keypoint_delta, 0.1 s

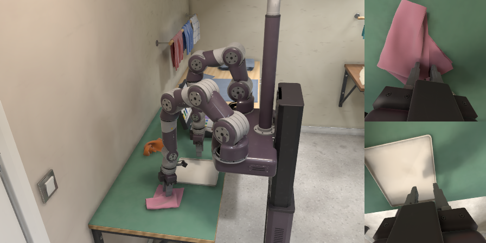R 40 953 1444, 1 100 1, 21 -1 98, 41. L -131 1023 1218, -14 99 0, -40 -5 92, 29. Base. Camera 1040, -3 47 88, 100 6 0

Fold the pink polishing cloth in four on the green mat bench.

R500500500500500500500500500 L501501499502500493497499506 B500500500
